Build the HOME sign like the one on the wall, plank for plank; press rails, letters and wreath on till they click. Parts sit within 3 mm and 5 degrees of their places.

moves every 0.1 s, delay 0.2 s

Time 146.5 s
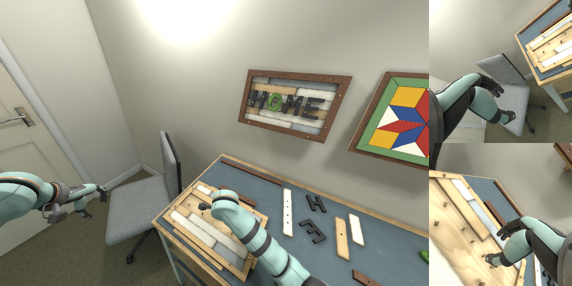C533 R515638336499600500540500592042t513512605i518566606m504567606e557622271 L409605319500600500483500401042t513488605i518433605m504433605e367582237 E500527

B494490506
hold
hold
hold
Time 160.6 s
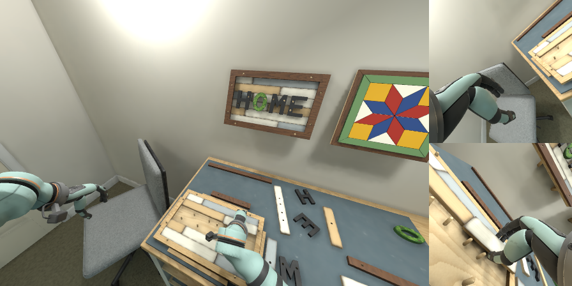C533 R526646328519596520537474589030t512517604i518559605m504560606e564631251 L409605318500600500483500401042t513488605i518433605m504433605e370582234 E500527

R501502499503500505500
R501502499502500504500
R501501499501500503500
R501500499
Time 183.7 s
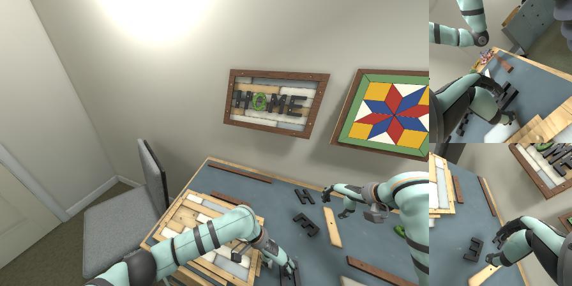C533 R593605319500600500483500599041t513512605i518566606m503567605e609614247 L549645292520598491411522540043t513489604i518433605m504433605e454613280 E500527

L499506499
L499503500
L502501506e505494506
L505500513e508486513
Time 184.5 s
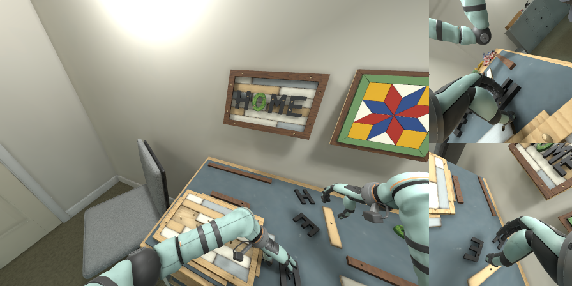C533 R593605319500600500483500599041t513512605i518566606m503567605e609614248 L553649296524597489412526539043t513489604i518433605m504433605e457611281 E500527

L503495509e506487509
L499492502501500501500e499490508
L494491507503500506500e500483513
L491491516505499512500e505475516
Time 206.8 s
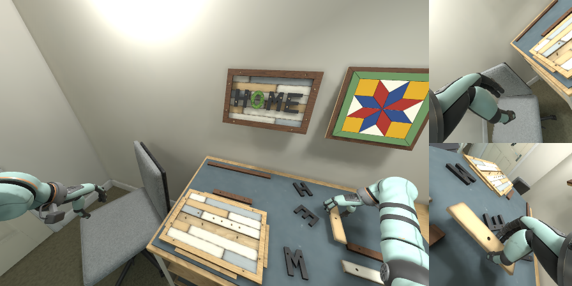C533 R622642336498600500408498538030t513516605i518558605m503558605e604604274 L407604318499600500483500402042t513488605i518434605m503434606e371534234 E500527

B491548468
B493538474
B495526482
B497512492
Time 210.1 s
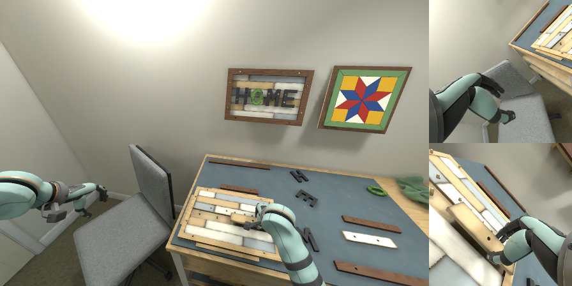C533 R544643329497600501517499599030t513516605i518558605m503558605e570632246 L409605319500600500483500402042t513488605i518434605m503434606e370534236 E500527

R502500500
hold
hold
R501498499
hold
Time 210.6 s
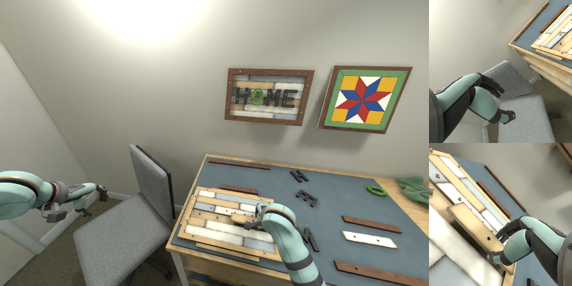C533 R544643329497600501517499599030t513516605i518558605m503558605e571632246 L409605319500600500483500402042t513488605i518434605m503434606e370534236 E500527

R501499499
R501500498500501500500e506499501
R501501498e510498502
R501502499e510498502
R501502499e508498501
R501502499
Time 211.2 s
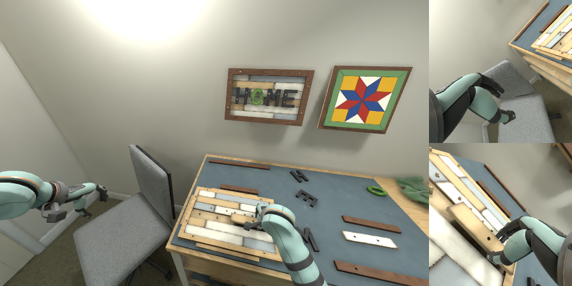C533 R544644329498600501518499598030t513516605i518558605m503558605e573632246 L409605319500600500483500402042t513488605i518434605m503434606e370534236 E500527

R500502499
R500503499
hold
R501500499
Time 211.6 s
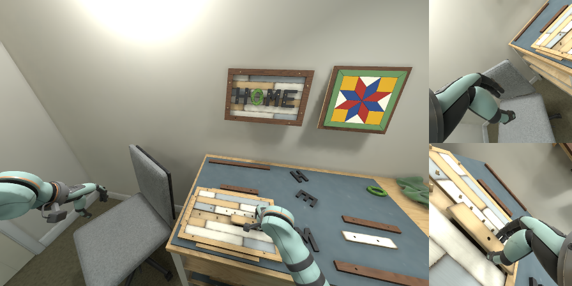C533 R544645329498600501518499598030t513516605i518558605m503558605e575631246 L409605319500600500483500402042t513488605i518434605m503434606e370534236 E500527

hold
hold
hold
R501500499501500500500
R501502499502500500500
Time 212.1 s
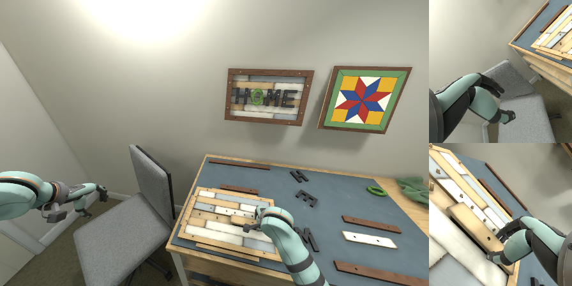C533 R544646329498600501518499598030t513516605i518558605m503558605e575631246 L409605319500600500483500402042t513488605i518434605m503434606e370534236 E500527

R502502499
hold
R501499499500500499500
R501499499500500498500
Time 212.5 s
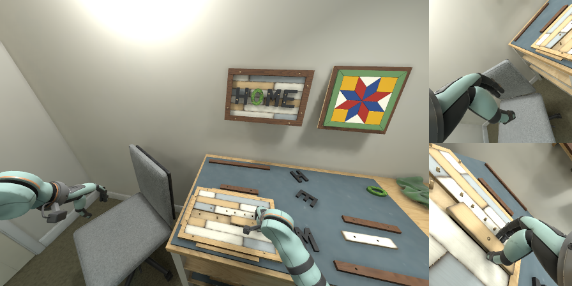C533 R544647329498600503518498598030t513516605i518558605m504558605e576631245 L409605319500600500483500402042t513488605i518434605m503434606e370534236 E500527

hold
hold
R501499498t501507499i500496499m500497499
R501499497t499500500i500499500m500499500
Rt500499500i500501500m500501500
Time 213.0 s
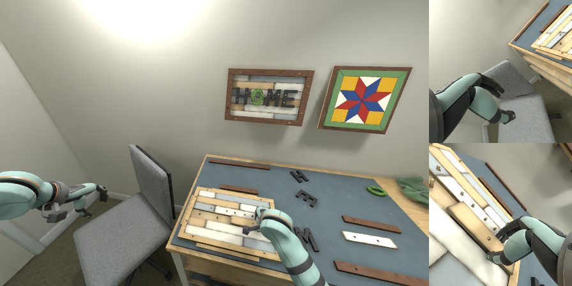C533 R545647329499600503518497598030t513516605i518558605m504558605e576631245 L409605319500600500483500402042t513488605i518434605m503434606e370534236 E500527

Rt500498500i500501500m500501500
Rt500497500i500502500m500502500
Rt500497500i500502500m500502500
R501498499t500495500i500506500m500506500
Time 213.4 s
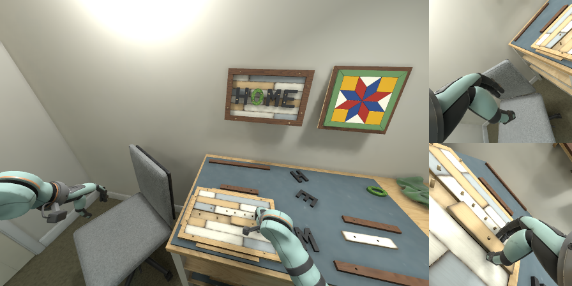C533 R544647329500600503518497598033t513515605i518561606m503560605e576632245 L409605319500600500483500402042t513488605i518434605m503434606e370534236 E500527

R501496499i500505500m500505500
R501488499t500498500i500503500
R501480499499500500500t500501500
R500478499498500499500e495498513
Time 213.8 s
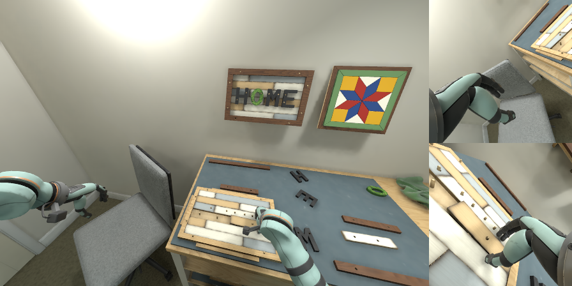C533 R545646329500600503518498598043t513511605i518566606m503566605e576632245 L409605319500600500483500402042t513488605i518434605m503434606e370534236 E500527

R500481500498500499500e502496515
R501489500e502497509
Re501499503
R501498499
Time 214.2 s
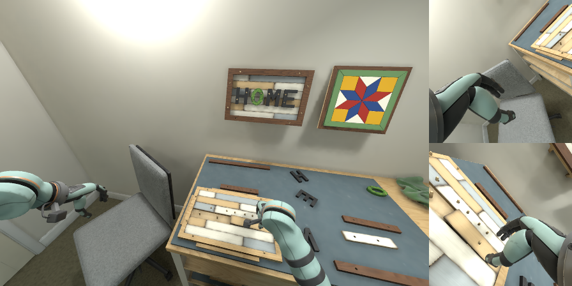C533 R544638329500600500517500598042t513512605i518566606m503566605e574631249 L409605319500600500483500402042t513488605i518434605m503434606e370534236 E500527

hold
R499499499
R489501502e499498507
R478503505500501501500e497496514
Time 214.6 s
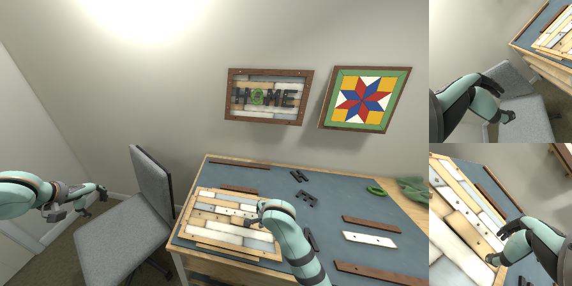C533 R544638328500600500518500598042t513512605i518566606m503566605e574630250 L409605319500600500483500402042t513488605i518434605m503434606e370534236 E500527

R470505507500502501500e491495517
R466506508500502500500e491493521
R471509506500502500500e498492520
R481511504e503493514
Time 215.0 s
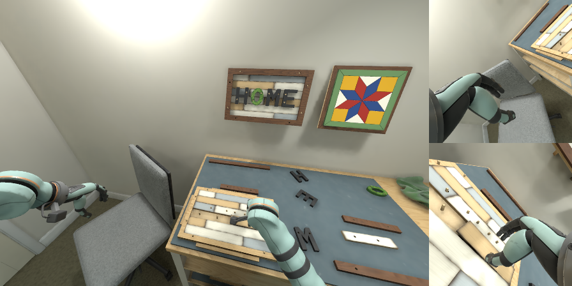C533 R533640331500600500520500598042t513512605i518566606m503566605e572629255 L409604319500600500483500402042t513488605i518434605m503434606e370534236 E500527

R492511502e505496507
R499510499e506499501
R501506496500500501500
R500502495
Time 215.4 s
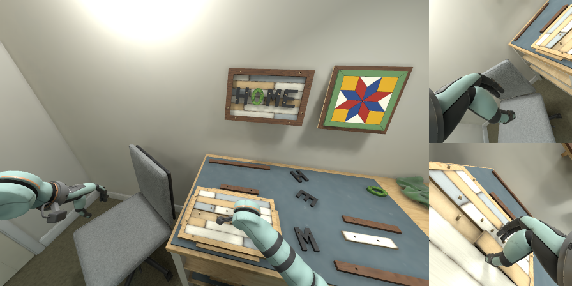C533 R526645333500600500521500598042t513512605i518566606m503566605e572626261 L409605319500600500483500402042t513488605i518434605m503434606e370534236 E500527

R499499495
R499497495
R500490497
R502482500
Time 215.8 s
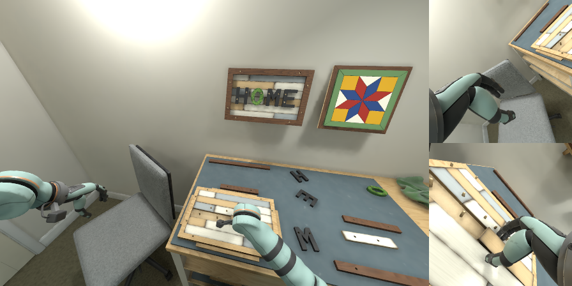C533 R526647331500600500521500598042t513512605i518566606m503566605e573627260 L409604319500600500483500402042t513488605i518434605m503434606e370534236 E500527

R502479500
R501479499e496496508
R501487499e501496508
R501495500
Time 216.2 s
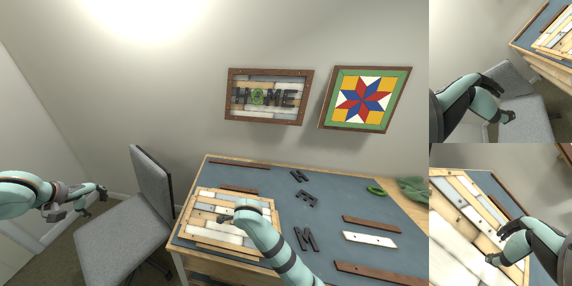C533 R526640331499600500521501598042t513512605i518566606m503566605e570627260 L409604319500600500483500402042t513488605i518434605m503434606e370534236 E500527

hold
hold
R513499497t499498500i500503500m500503500
R528499495t499492500i500508500m500508500
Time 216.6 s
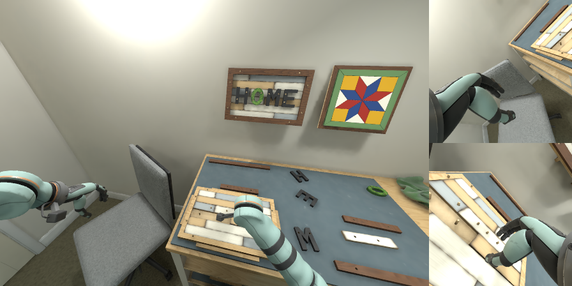C533 R526637331500600500521500598042t513512605i518566606m503566605e570626262 L409604319500600500483500402042t513488605i518434605m503434606e370534236 E500527

R541499494i500508500m500508500
R552499493501499500500t500494500e542495483
R557499492e548491480
R558499492e546489478
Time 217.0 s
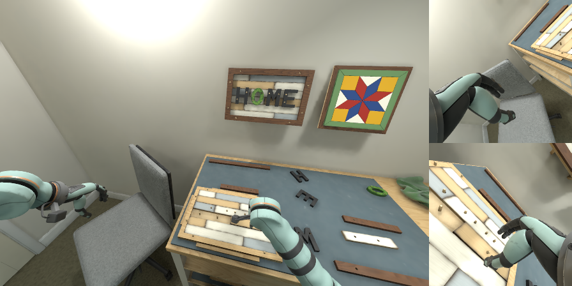C533 R540638330499600500521500598055t512506605i518573606m503573605e578627258 L409604319500600500483500402042t513488605i518434605m503434606e370534236 E500527

R559499492e544487475
R558499492e541484473
R558499492500500500500
R558499492500499500500
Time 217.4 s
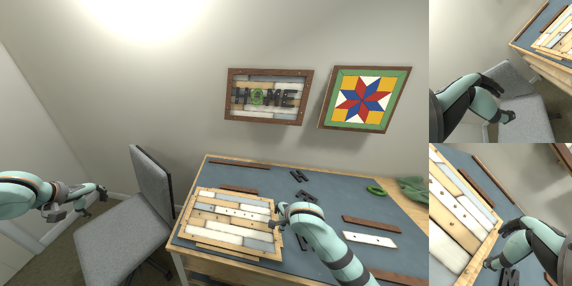C533 R565638326499600501520499598058t513504605i518574606m503574605e599622248 L409604319500600500483500402042t513488605i518434605m503434606e370534236 E500527

R558500491
R558500492
R558499492501500499500
R558499492
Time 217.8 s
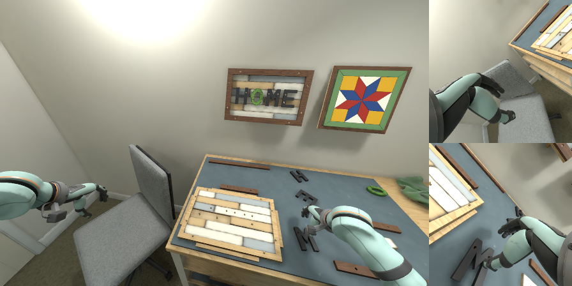C533 R591638323499600500519500598058t513504605i518574606m503574605e614613235 L409605319500600500483500402042t513488605i518434605m503434606e370534236 E500527

R558499492
R558499492e511485485
R558499492500499500500e508487488
R556500492
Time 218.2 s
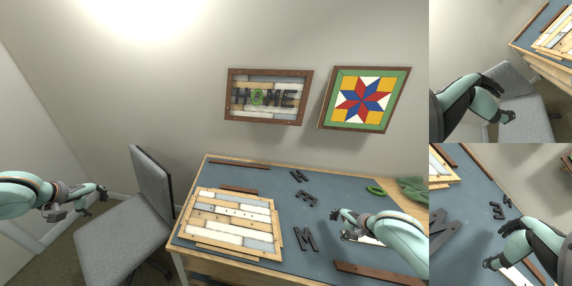C533 R617638320500600501518499598058t513504605i518574606m503574605e623603225 L409605319500600500483500402042t513488605i518434605m503434606e370534236 E500527

R551505492501500499500
R545510493
R533512495
R520512497
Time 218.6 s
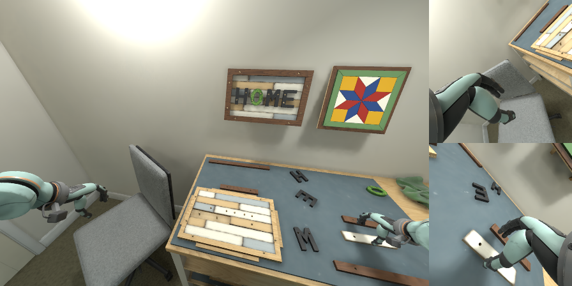C533 R641640317499600502517498598058t513504605i518574606m503574605e626598221 L409605319500600500483500402042t513488605i518434605m503434606e370535236 E500527

R509507498
hold
R499499499
hold
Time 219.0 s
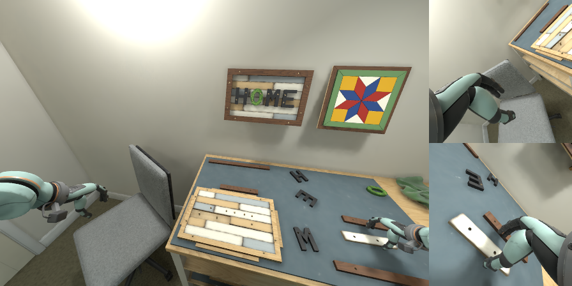C533 R649645316500600502518498598058t513504605i518574606m503574605e625599223 L409605319499600500483500402042t513488605i518434605m503434606e370535236 E500527

hold
hold
R499498499
R498497499
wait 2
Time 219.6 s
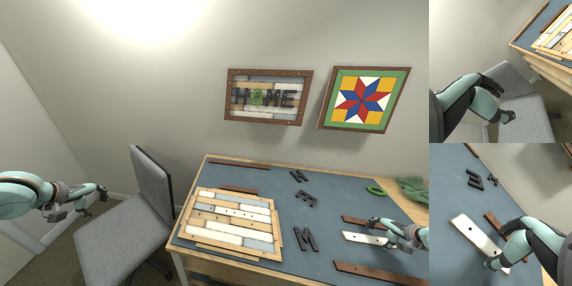C533 R649645316500600502518498598058t513504605i518574606m503574605e625599222 L409605319499600500483500402042t513488605i518434605m503434606e370535236 E500527

hold
R501504500t500504500i500496500m500495500
R501508501
R501510501t500504500i500496500m500495500
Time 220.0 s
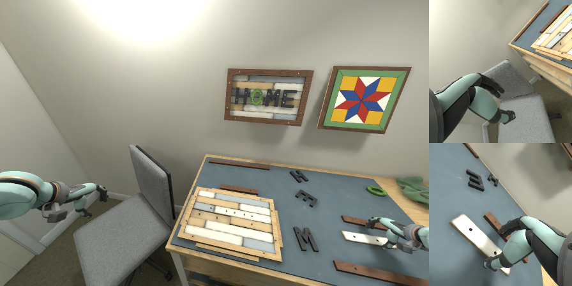C533 R649645316500600502518498598058t513504605i518574606m503574605e626599222 L409605319500600500483500402042t513488605i518434605m503434606e370535236 E500527

R501511500t500504500i500496500m500495500
R500509499t500504500i500495500m500495500
R500505498t500504500m500495500
R500501499t500504500i500495500m500495500
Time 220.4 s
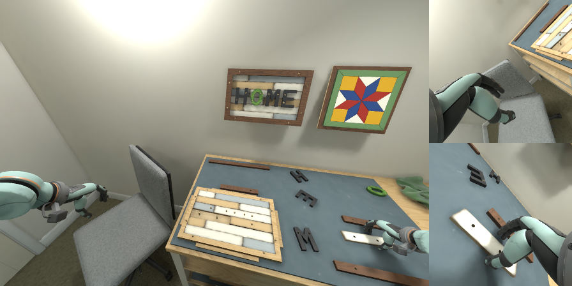C533 R649650317500600502518498598047t513509605i518569606m503568605e624601224 L409605319499600500483500402042t513488605i518434605m503434606e370535236 E500527

Rt500504500i500495500m500495500
Rt500504500i500494500m500495500
Rt500504500i500494500m500495500
Rt500505500i500494500m500494500
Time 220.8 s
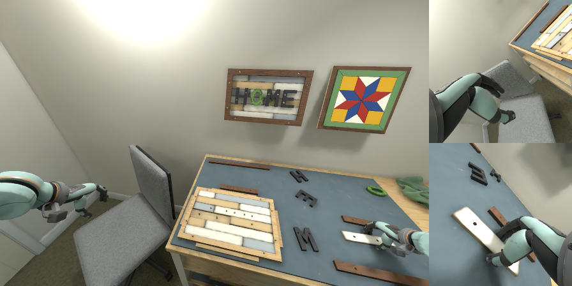C533 R649651317500600502518498598037t513513605i518563606m503562606e624602224 L409605319500600500483500402042t513488605i518434605m503434606e370535236 E500527

Rt500502500i500494500m500494500
Rt500503499i500498499m500499499
Rt500509498i500495498m500498498
Rt501515497i499493498m500498498
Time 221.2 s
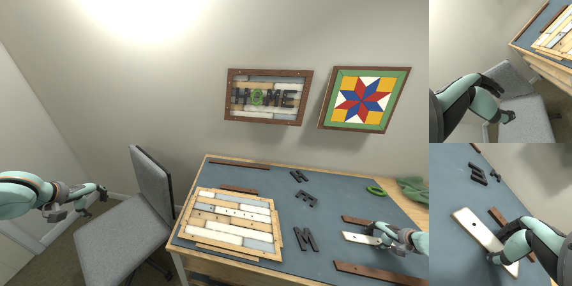C533 R649651317500600502518498598031t513514605i518558606m503557606e624602224 L409605319500600500483500402042t513488605i518434605m503434606e370535236 E500527

Rt501516497i499492498m500496499
Ri499491498m500495499
hold
hold
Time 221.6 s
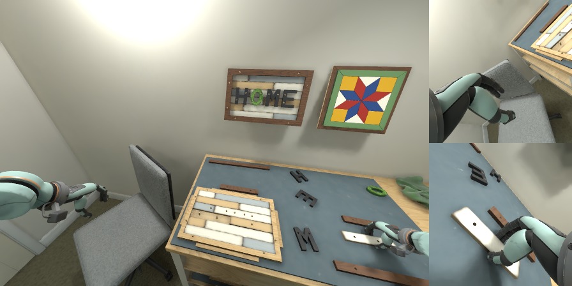C533 R649651317500600502518498598030t513516604i517558605m503558605e624602224 L409605319499600500483500402042t513488605i518434605m503434606e370535236 E500527

Ri500492498
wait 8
R499488499
R499479499
R500478499e505493498
R500481499e504495499
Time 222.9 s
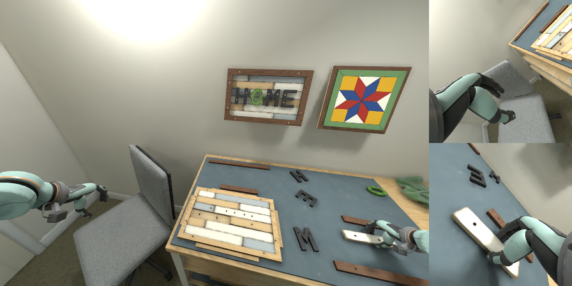C533 R649648317500600502518498598030t513516604i518558605m503558605e624601224 L409605319499600500483500402042t513488605i518434605m503434606e370535236 E500527

R500488499
R500495499
hold
hold
